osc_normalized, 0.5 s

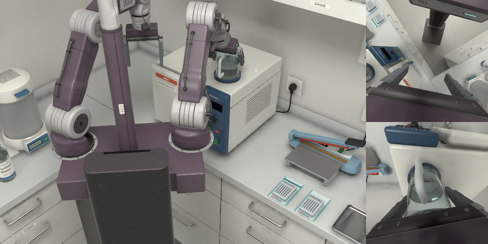R 548 -376 409, 48 -26 -84, 47 88 0, 110. L 405 -42 502, 0 0 -100, 0 100 0, 110. Camera -985 -134 1283, 79 -2 -61, -5 -100 -3

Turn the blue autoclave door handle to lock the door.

[-0.100, 0.050, 0.178, 0.000, 0.000, 0.000, -1.00, 0.028, -0.074, -0.296, -0.072, -0.119, -0.182, -1.00]
